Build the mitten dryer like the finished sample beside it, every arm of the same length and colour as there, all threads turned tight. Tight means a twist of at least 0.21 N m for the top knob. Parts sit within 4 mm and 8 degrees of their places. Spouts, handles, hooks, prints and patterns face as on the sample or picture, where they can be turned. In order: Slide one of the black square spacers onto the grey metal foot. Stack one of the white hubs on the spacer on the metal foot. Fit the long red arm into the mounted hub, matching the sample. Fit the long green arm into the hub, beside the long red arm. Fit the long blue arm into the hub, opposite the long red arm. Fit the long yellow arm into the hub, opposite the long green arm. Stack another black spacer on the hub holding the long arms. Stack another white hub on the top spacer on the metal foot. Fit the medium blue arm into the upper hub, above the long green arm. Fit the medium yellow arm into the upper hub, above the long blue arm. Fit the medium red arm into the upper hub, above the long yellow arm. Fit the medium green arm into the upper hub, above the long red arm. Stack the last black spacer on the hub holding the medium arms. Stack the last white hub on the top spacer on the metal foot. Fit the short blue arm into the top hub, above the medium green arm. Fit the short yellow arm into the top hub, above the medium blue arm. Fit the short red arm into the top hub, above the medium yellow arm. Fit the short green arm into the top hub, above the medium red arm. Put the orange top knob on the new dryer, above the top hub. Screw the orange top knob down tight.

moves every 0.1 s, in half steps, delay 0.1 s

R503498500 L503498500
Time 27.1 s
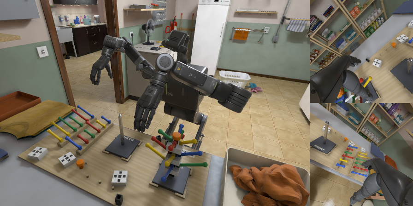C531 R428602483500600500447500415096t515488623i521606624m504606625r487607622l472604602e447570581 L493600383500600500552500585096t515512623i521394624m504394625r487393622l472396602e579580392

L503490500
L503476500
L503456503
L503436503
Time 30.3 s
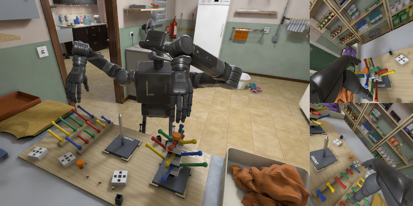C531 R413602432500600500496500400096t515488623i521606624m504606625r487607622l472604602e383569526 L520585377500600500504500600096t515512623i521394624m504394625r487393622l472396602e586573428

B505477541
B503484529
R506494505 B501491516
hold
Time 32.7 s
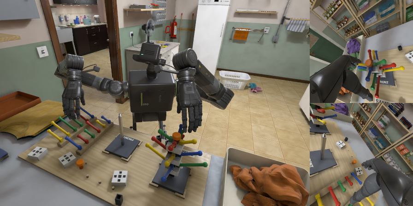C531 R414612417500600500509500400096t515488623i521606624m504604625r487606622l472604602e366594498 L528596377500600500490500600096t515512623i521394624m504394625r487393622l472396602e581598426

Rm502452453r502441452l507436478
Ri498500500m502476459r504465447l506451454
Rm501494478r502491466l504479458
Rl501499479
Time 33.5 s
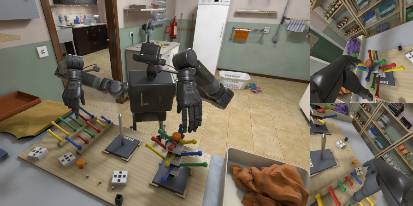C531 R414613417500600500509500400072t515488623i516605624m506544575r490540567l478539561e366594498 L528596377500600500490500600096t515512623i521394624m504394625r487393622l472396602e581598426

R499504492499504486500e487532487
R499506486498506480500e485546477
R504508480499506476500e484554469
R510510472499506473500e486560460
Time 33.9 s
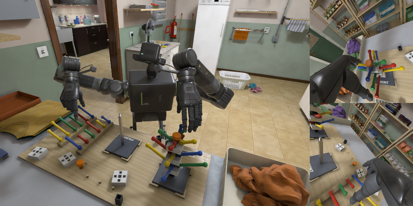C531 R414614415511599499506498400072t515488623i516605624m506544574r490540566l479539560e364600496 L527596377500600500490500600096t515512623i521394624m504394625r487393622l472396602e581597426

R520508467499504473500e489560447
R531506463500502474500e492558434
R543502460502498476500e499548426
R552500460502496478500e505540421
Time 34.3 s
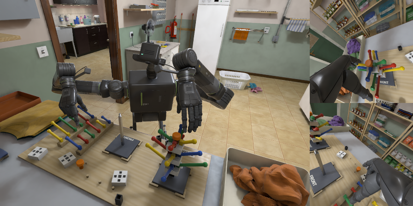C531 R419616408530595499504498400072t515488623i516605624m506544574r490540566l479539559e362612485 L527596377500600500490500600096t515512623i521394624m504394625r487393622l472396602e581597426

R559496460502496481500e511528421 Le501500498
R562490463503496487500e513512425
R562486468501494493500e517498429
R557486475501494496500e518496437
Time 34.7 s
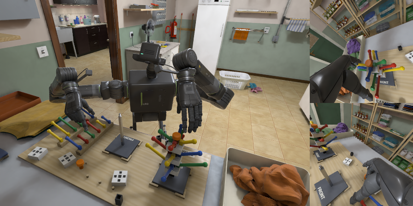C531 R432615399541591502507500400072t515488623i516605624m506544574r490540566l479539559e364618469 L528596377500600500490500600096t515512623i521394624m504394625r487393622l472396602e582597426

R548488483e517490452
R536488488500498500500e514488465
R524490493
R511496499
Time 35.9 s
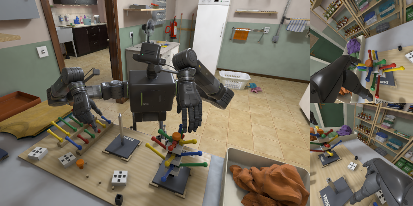C531 R441613395542591504510500400072t515488623i516605624m506544574r490540566l479539559e368616457 L528596377500600500490500600096t515512623i521394624m504394625r487393622l472396602e581597426

R502496504
hold
hold
R506502492t500501500i500499500 L511496512499502502500
R514510480501504498500t500506502i499494502 L523496522497502503500e530498511
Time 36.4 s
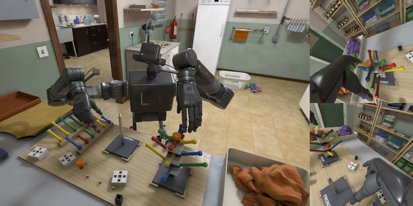C531 R441613396542591504510500400072t515488623i516605624m506544574r490540566l479539559e368616457 L528596377500600500490500600096t515512623i521394624m504394625r487393622l472396602e581597426

R523520459501508496500t500511501i499489501 L543492536495506506500e564494529
R533530441499510494500t500515501i500485501 L560490550492508509500e588490547
R540538424499512494500t500512500i500488500 L577486566490510512500e613492570
R543544414501514493500t500510500i500490500 L585488576490512512500e619494588
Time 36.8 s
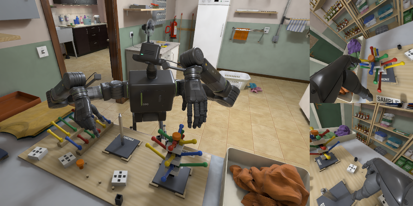C531 R445617387545589502505500400055t515498625i515594626m506544574r490540566l479539559e371617452 L535595383496600497494503600096t515512623i521394624m504394625r487393622l472396602e593596431

R545546408499516492500t500511500i500488500 L588486578490512512500e613496601
R545548405499516492500t500513500i500488500 L588486578491512514500e601512601
R544548406496516492500t500511500i500489500 L588486578490512515500e589532597
R544550406496516492500t500509500i500495500 L590488577491514514500e577544595
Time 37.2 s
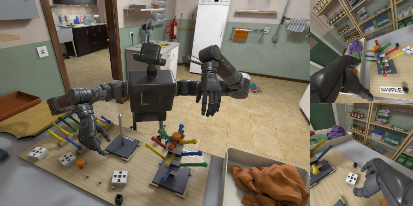C531 R454626368549587498495501400034t515512625i515579626m506544574r490540566l479539559e378621440 L552593398487599490501511599096t515512623i521394624m504394625r487393622l472396602e616596451

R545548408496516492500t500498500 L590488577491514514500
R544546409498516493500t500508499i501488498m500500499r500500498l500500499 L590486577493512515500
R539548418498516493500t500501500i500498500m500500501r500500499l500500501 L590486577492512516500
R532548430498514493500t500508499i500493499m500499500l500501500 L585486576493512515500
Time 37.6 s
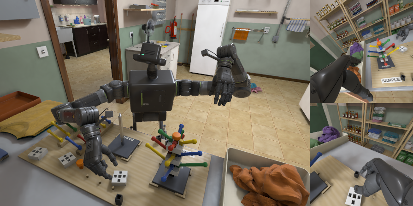C531 R464637349553584492485501401025t515518625i515573625m506544574r490540566l479539559e388626429 L570591414475596485509518598096t515512623i521394624m504394625r487393622l472396602e631606472

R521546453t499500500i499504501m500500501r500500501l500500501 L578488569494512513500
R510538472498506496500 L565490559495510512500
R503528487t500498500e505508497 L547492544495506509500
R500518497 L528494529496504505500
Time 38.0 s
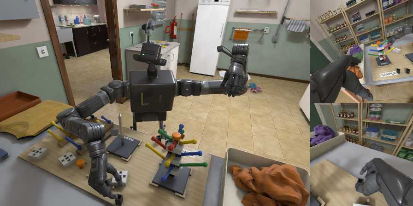C531 R469646338556582488478501402019t515523624i515571626m506543574r490540566l478539560e396631423 L585588428464592482515524596096t515512623i521394624m504394625r487393622l472396602e636613494

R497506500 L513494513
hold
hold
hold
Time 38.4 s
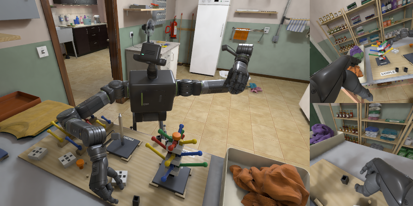C531 R469649337556582487477500403021t515522624i515572626m506544575r490540566l478539560e395631423 L590588431462591481516526595096t515512623i521394624m504394625r487393622l472396602e636615500

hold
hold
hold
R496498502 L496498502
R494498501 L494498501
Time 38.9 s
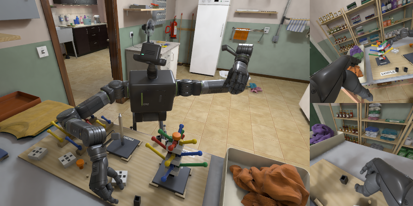C531 R469649337556582487478500403021t515522624i515572626m506544575r490540566l478539560e395631423 L590588431462591481516526595096t515512623i521394624m504394625r487393622l472396602e636615500

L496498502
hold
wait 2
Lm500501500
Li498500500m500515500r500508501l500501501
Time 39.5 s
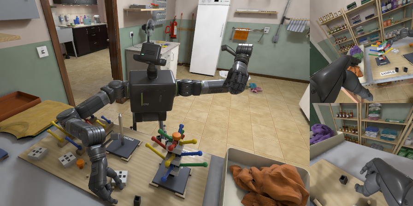C531 R469649337556582487478500403021t515522624i515572626m506544575r490540566l478539560e395631424 L589588431462591481516526595096t515512623i521394624m504394625r487393622l472396602e636615500

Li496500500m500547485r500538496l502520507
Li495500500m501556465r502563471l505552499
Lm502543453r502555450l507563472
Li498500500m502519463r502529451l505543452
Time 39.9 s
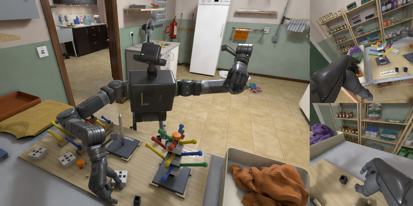C531 R469649337556582487477500403021t515522624i515572626m506544575r490540566l478539560e395631424 L589588431462591481516526595077t515512623i517395624m505446602r488445607l475432608e636615500

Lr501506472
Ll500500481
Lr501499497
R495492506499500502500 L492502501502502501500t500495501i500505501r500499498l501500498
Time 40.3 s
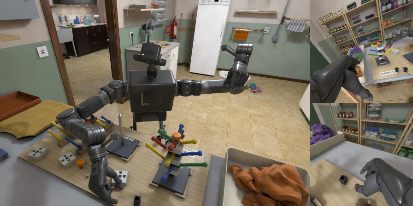C531 R469649337556582487478500403021t515522624i515572626m506544575r490540566l478539560e395631424 L589588431462591481516526595072t515512623i516395624m506457575r490461568l478461562e636615500

R488484511499498502500 L483508499503506500500t500489501i500511501
R477470522497496503500 L464520496503514500500t500488501i500511501
R464454535496496505500 L444534493506522499500t500487500i500513500
R449436549495494506500 L425548487507528501500t500488500i500513500
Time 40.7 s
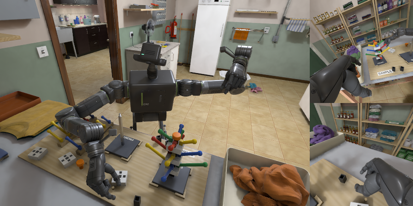C531 R466645340555583487479499402021t515522624i515572626m506544575r490540566l478539560e393630425 L584591430461591486522524594055t515501624i516406625m506457575r490460566l479461560e636615499

R440426557496492507500 L412558484508534499500t500487500i500513500
R437420564496492507500 L403564482508536499500t500486500i500513500
R441422571495492509500 L400564483508538499500t500488500i500511500
R448428579494492511500 L400564483508538499500t500491500i500505500
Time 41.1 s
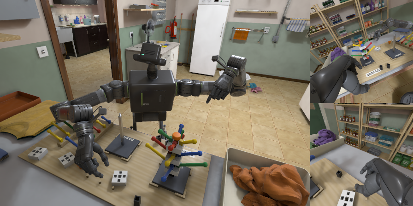C531 R454630352551585487484494401021t515521624i515572626m506544575r490540566l478539560e384625433 L566603427460592501544518588031t515485624i516422625m506457575r490460566l479461560e636616493

R453432588494490511500e454470558 L400564483510538498500t500498500i500504500e482510415
R456434594494490508500 L400566483510538498500t500498500
R458434598494490508500 L399564484508538496500t500498500i500504500m500500499l500500499
R461438597492490509500 L402566484508536496500t501485497i501516497m500500497r500500498l500500498
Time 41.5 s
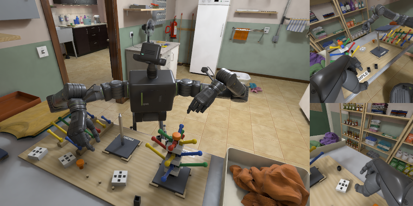C531 R444617369546587485490488401021t515521624i515572626m506544575r490540566l478539560e374619445 L546617424464592518567512573023t515480624i516427625m506457575r490460566l479461560e633618475

R461438597492490509500 L400564483507536495500t500497500i500503500m500500499r500500499l500500499
R461438597492490509500 L400564483507538495500t500502500i499496500m500500501
R460436599492488509500 L400564483507538495500r500500501l500500501e427526400
R460436599492488509500 L408566486507534495500e425524415
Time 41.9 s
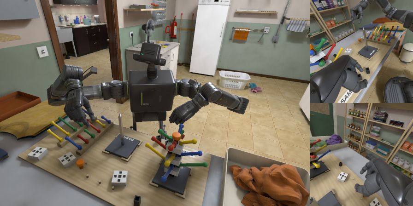C531 R435605389541589483498482402021t515521624i515572626m506544575r490540566l478539560e368616458 L526631420475591532585505553017t515476624i516431625m506457574r490460565l479461559e622624453

R461436597494490508500 L419564488504530495500
R465438593492490506500 L438558490503524497500
R471444582492492506500 L460550495501516498500
R478454567493492505500 L480538499501508498500
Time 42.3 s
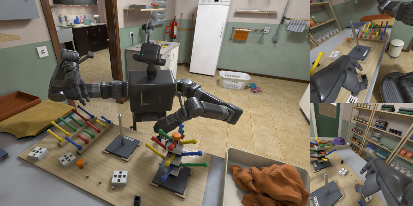C531 R427593408538590480506476403021t515521624i515572626m506544575r490540566l478539560e364614469 L510644418485590540594500535021t515478624i515428625m506457574r490460566l478461560e607629438

R486468545497494503500 L494524501
R492482525 L500512500
R498492512
R502496504499500502500
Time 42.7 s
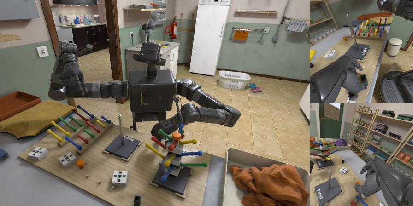C531 R424587416537591479509474404021t515521624i515572626m506544575r490540566l478539560e364614472 L508649417486590541595500533021t515478624i515428625m506457574r490460566l478461560e604632436

hold
hold
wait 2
R503498503 L504498501
R506498502 L506498502
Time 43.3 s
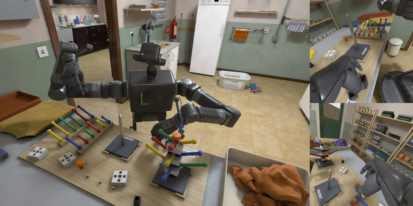C531 R424587416536591479509474404021t515521624i515572626m506544575r490540566l478539560e364614471 L508649417486590540594500533021t515478624i515428625m506457574r490460566l478461560e604632436

hold
hold
hold
L502502501t500498500i500501500
L502506501t500495500i500503500
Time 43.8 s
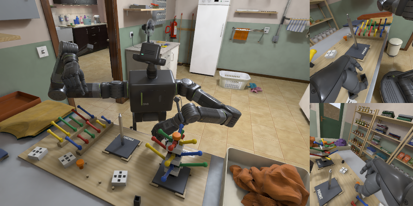C531 R424587416536591479509474404021t515521624i515572626m506544575r490540566l478539560e364613471 L509649417486590540594500533021t515478624i515428625m506457574r490460566l478461560e605632436

L503514500
L503518500i500504500
L503516500499498502500t500497500
L502510501t500497500i500504500
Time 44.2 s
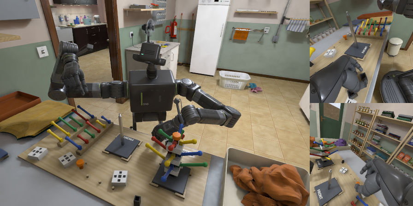C531 R424587416536591479509474404021t515521624i515572626m506544575r490540566l478539560e364613471 L509652417486590541594500533015t515474624i515430625m506457574r490460566l478461560e605634437

L502504501
Lt500497500i500504500
Lt500497500i500504500
Lt500497500
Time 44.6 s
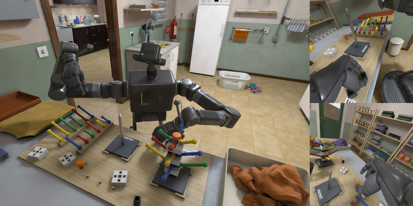C531 R424587416536591479509474404021t515521624i515572626m506544575r490540566l478539560e364613471 L509653417485591540594500534009t516470624i515435625m506457574r490460566l478461560e605635437

Lt499497500i500504500
Lt500494498i501506498m500500499
Lt502479492i504521492m500500497r500500497l501499498
Lt504466484i506533483
Lt504464482i506535481m500500497r500500497l501500497
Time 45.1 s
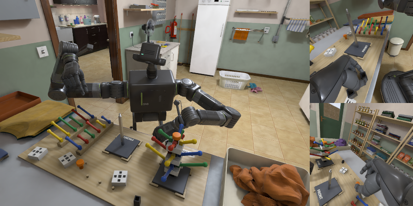C531 R424587416536591479509474404021t515521624i515572626m506544575r490540566l478539560e364613471 L509653417485591540594500534006t515468624i516437625m506457573r490460566l479461559e605635437

Lm500500497r500500497l501500498
Lt506465483m500500497r500500497l500500498
Li506535481m500500497r500500497l500500498
Lm500500497r500500497l500500498
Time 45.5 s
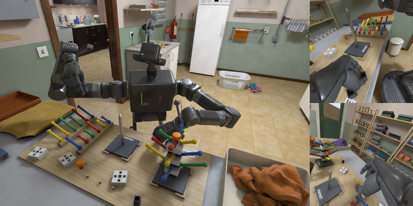C531 R424587416536591479509474404021t515521624i515572626m506544575r490540566l478539560e364613471 L509653417485591540594500534004t514467623i516438625m506457569r490460562l479460556e605635437

hold
Lm500500497r500499497l500499498
hold
Lm500500497l502502501
hold
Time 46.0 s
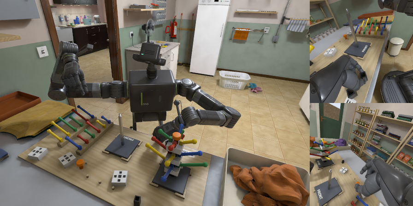C531 R424587416536591479509474404021t515521624i515572626m506544575r490540566l478539560e364613471 L509653417485591540594500534005t515467623i516438625m507456565r490459558l478460553e605635437

hold
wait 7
L503492503
L503486503
L500472503
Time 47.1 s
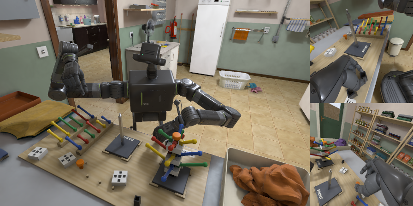C531 R424587416536591479509474404021t515521624i515572626m506544575r490540566l478539560e364613471 L509653417485590540594500534005t515467623i516438625m507456563r490459558l480462554e606635437

L497460500498498499500
L488446495498494499500e489464485
L476436491500488500500e482456480
L462424487500480500500
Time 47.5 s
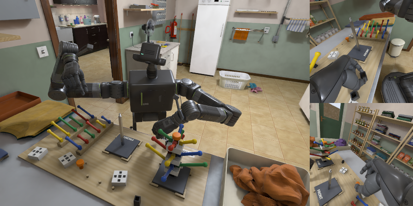C531 R424587416536591479509474404021t515521624i515572626m506544575r490540566l478539560e364613471 L507644416485591539593500536005t515467623i516438625m507456563r490459558l480462554e604630436

L450418482500472500500
L442414476499468502500
L439414476499466502500
L438412475500464500500
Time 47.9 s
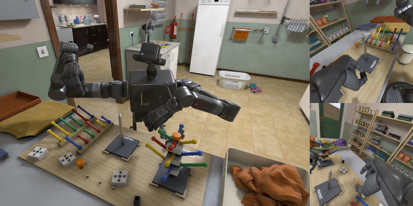C531 R424587416536591479509474404021t515521624i515572626m506544575r490540566l478539560e364613471 L496628411477591535584500554005t515467623i516438625m507456563r490459558l480462554e597619430

L437410476500464500500e444418483
L437412479499464502500e444416490
L436416483499464502500e437418495
L431422492499464502500e433422499
